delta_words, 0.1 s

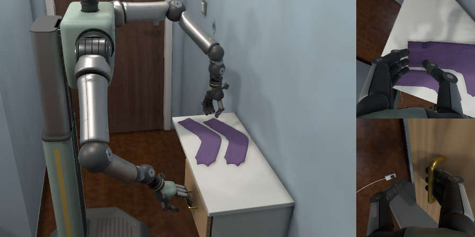R 44 1112 1234, 63 77 14, 75 -64 15, 42, tips 0 -30 144, 23 29 147, 0 29 147, -23 29 147. L 197 930 1695, 0 100 1, 65 0 -76, 27, tips 0 23 145, 23 -21 146, 0 -21 146, -23 -21 146. Base. Camera 1805, 1 50 87, 100 -3 0

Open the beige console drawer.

R left 37 near 7 tipaway 0 close 1t500500500i500498500m500498500r500498500 L right 0 open 1t500500500i500500500m500500500r500500500 B500500500
